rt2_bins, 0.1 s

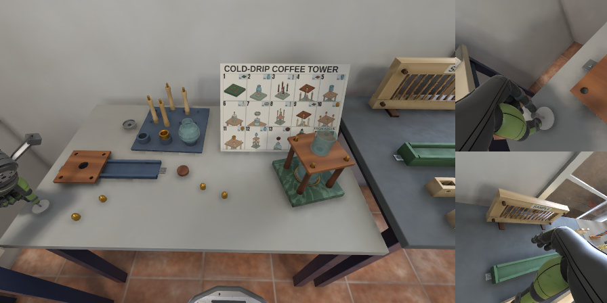R 521 -522 1092, -1 -1 -100, 76 -64 0, 96, tips 15 -12 123, 21 106 124, 4 106 125, -13 107 122, -28 104 102. L 373 565 768, -2 -8 -100, -21 -98 8, 3, tips 15 -34 125, 16 -60 126, 6 -44 75, -10 -41 66, -21 -39 60. Base. Camera 99 2 1301, 66 1 -75, 2 -100 0

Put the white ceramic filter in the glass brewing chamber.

0 128 128 128 128 128 128 0 128 128 128 128 128 128 128 128 128 128 128 128 128 128 128 128 128 128 128 128 128 255 128 126 127 129 130 127 128 128 127 128 128 126 128 128 126 128 128 128
